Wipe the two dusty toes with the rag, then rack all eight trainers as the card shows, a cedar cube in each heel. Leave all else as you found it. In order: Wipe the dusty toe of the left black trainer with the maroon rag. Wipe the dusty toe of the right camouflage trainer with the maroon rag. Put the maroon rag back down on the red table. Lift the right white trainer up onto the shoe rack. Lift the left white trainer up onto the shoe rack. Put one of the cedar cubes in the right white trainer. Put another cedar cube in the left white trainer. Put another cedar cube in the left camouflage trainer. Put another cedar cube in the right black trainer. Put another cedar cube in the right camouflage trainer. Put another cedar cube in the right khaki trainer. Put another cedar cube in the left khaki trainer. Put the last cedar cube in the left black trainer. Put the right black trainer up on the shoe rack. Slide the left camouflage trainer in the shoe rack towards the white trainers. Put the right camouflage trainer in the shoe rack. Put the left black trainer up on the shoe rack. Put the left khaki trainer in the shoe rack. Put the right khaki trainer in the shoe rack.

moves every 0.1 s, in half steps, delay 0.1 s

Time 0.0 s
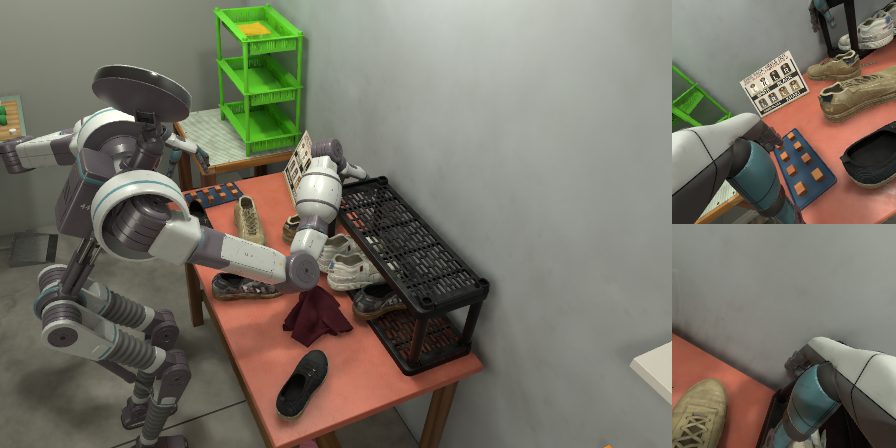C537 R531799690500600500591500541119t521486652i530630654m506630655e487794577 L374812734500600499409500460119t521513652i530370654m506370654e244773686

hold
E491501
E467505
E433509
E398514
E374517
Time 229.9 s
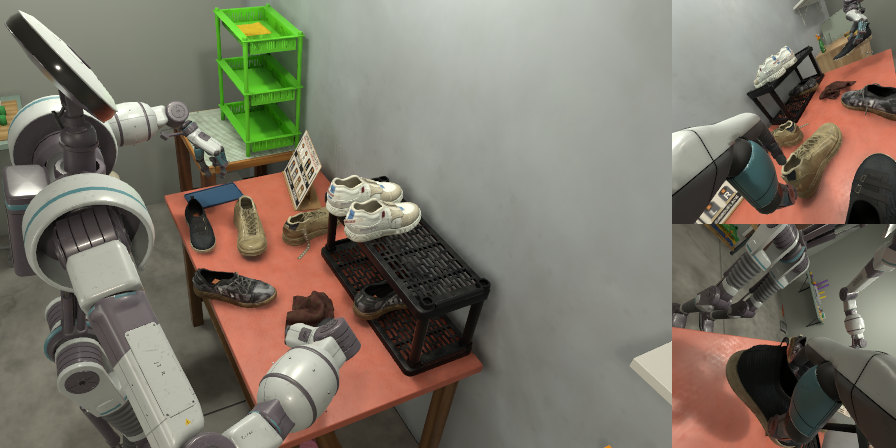C537 R503802516525583550410501543052t523519653i530591654m506593654e456741388 L406796707517598495406518530020t522470653i523414654m509446593e284739655

R544406534500518500500
R549406538501520498500
R553410539501520498500t500522496i500487498m500493499
R557414541502520501500
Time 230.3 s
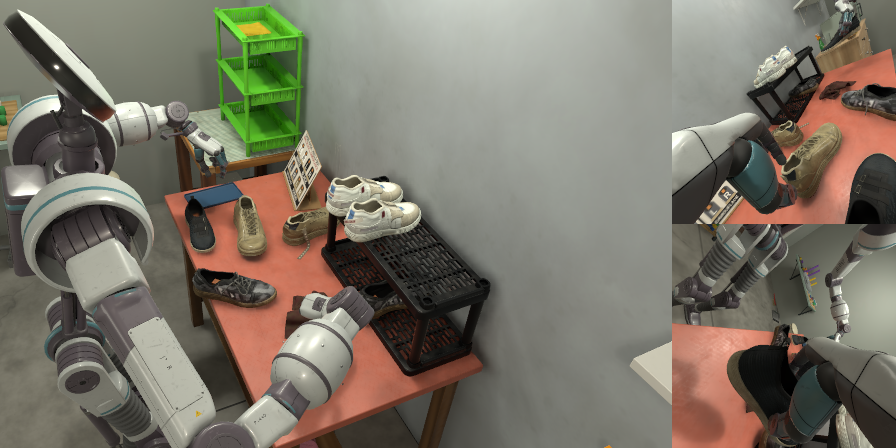C537 R513782523530583547416501554047t523521653i529588654m506590654e463738392 L405796707517598495406518530020t522470653i523414654m509446593e284739655

R563416543502522501500
R566420545501522498500t499524496i501485497m500490498
R570428546501524498500
R572434550501524498500
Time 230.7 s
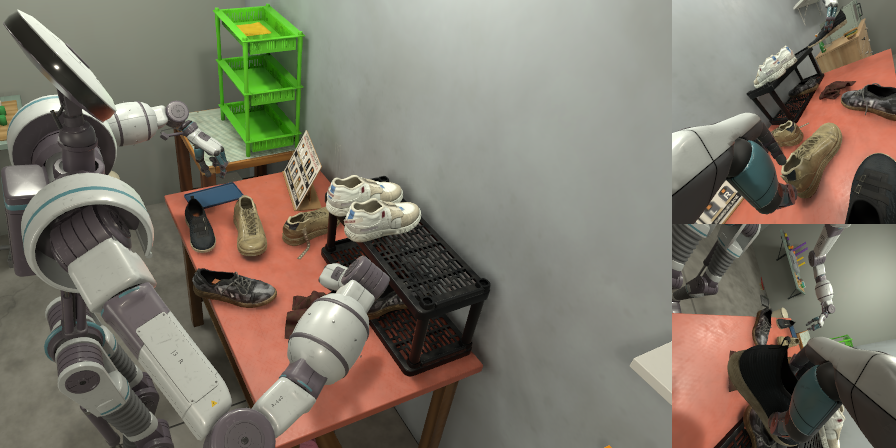C537 R526765531536583542425500566044t523523653i529587654m506589654e472739401 L406796707517598495406518530020t522470653i523414654m509446593e284739655

R579442552501522498500
R583448555501522498500
R587460558500522500500
R589470557501522498500
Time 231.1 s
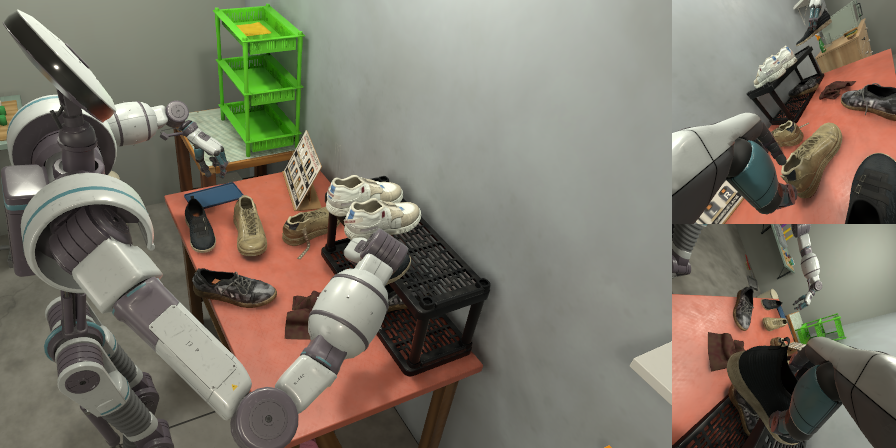C537 R542753541543583536436500577041t522525653i530585654m506587655e482739415 L405796707517598495406518530020t522470653i523414654m509446593e284739655

R591484558500520497500
R592496557500520497500
R587508553501518498500e532496572
R578520546501516498500
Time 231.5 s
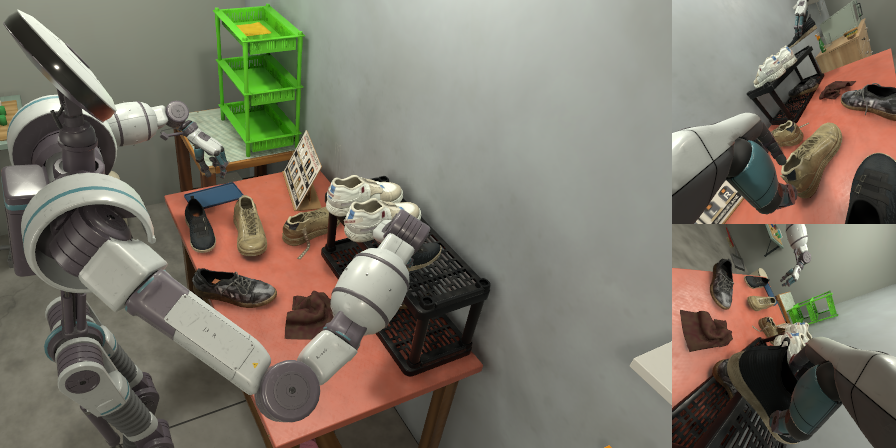C537 R561749553547583529448500585040t522525653i530585654m506587654e491739432 L405796707517598495406518530020t522470653i523414654m509446593e284739655

R560526533500512497500
R538524523500508497500
R519516508
hold
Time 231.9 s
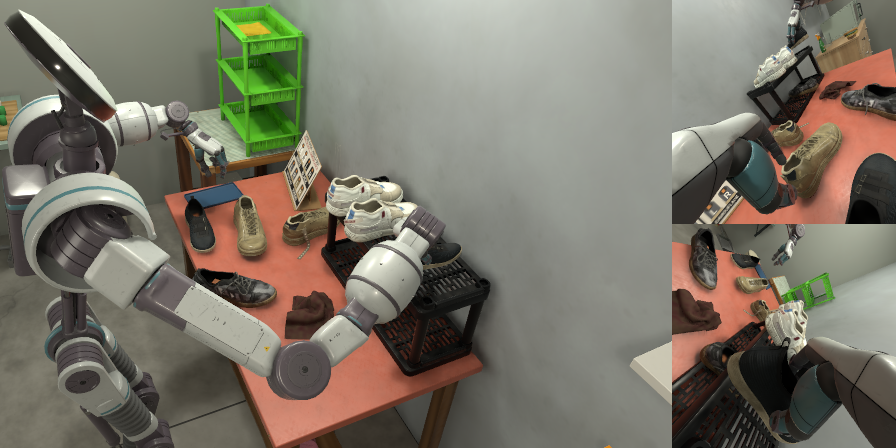C537 R574753560550583525456500590040t522525653i530584654m506587654e495739443 L406796708517598495406518530020t522470653i523414654m509446593e284739655

hold
hold
R510518503504502498500
R520538507507502497500
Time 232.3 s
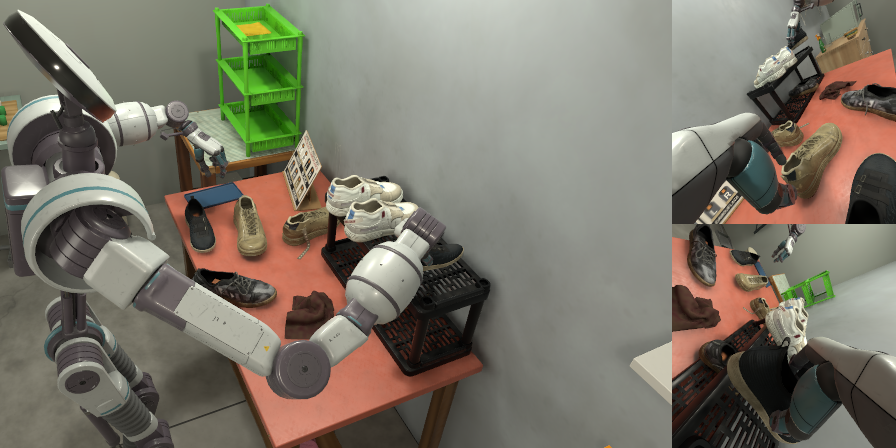C537 R575754560550583525456500590040t522526653i530584654m506587654e495739443 L405796707517598495406518530020t522470653i523414654m509446593e284739655

R524550508508502496500
R521542508506502495500
R515534506505502496500
R509528504t499516496i500491498m500494498
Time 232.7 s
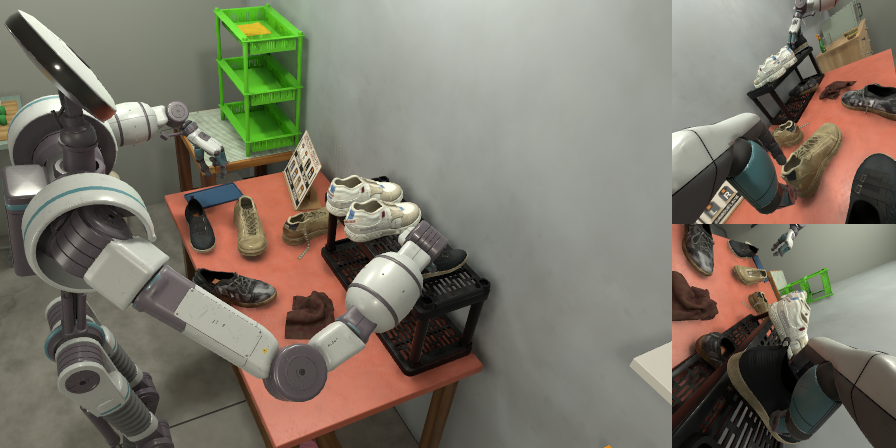C537 R579763562552581527457497590040t522526653i530584654m506587654e493744445 L406796707517598495406518530020t522470653i523414654m509446593e284739655

R506522502t500506499i500497499m500498499
R502518501t500499500i500501500m500501500
hold
Rt500499500i500501500m500501500
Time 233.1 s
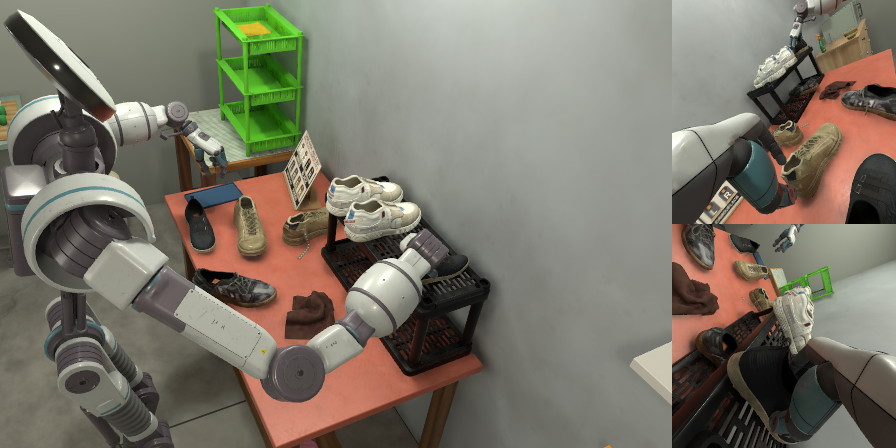C537 R581768563553580528457496590041t522524653i530585654m506587654e492746446 L405796707517598495406518530020t522470653i523414654m509446593e284739655

R500502500m500501500
R500502500t500498500i500502500m500503500
Rt500495500i500508500m500507500
Rt500492500i500513500m500511500
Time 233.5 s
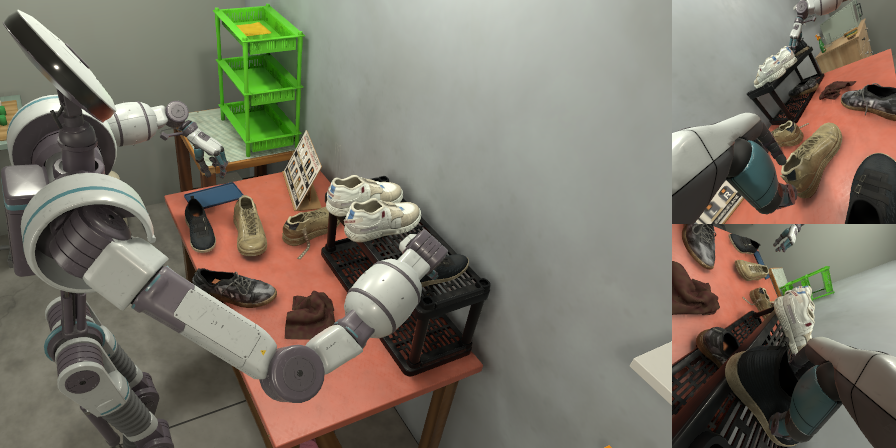C537 R581768563553580528458496590047t522522653i530588654m506590655e491746446 L405796707517598495406518530020t522470653i523414654m509446593e284739655

Rt500488500i499517500m500515499
Rt500490499i499514500m500512499
Rt500490500i500510500m500510500
Rt500491500i500508500m500508500
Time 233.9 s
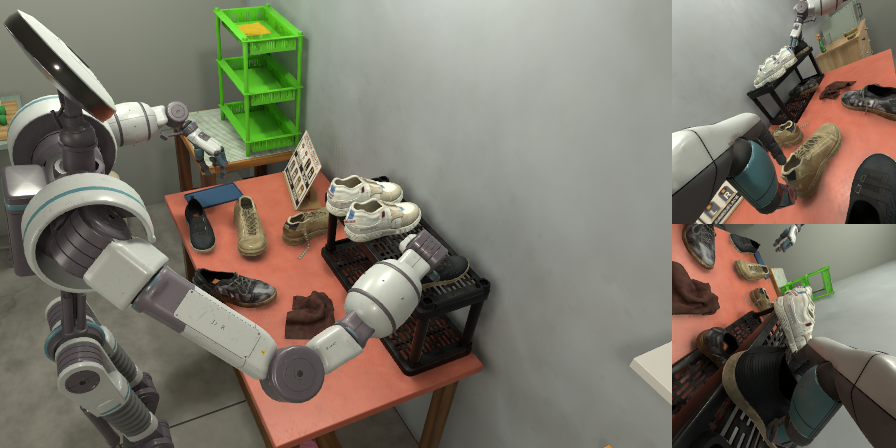C537 R581768563553580528458496590074t521511653i530605654m506605654e491746446 L405796707517598495406518530020t522470653i523414654m509446593e284739655

Rt500493500i500507500m500507500
R500500500
Ri500502500m500502500
hold
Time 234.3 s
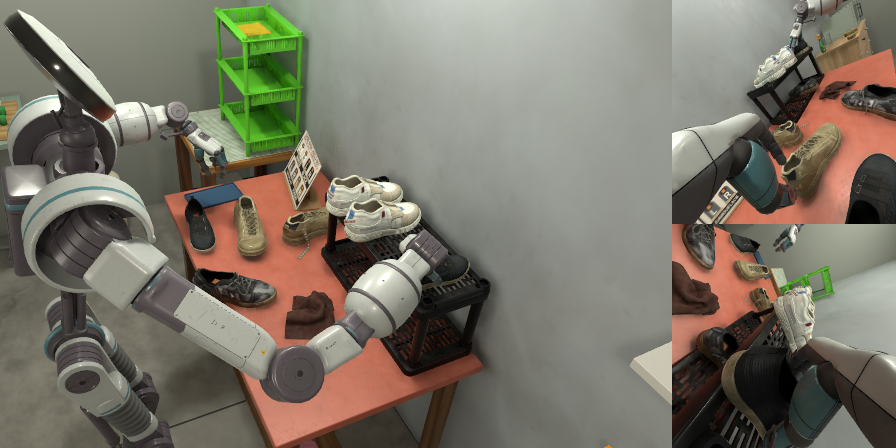C537 R581768563553580528458496590092t521502653i530614654m506614654e491746446 L405796707517598495406518530020t522470653i523414654m509446593e284739655

Lt500504501i500493502m499500505
Lt499517502i500479503m498494527
Lt500532501i503467501m497465553
Lt500537498i502467497m498437553
Lt501528496i505477496m499437534
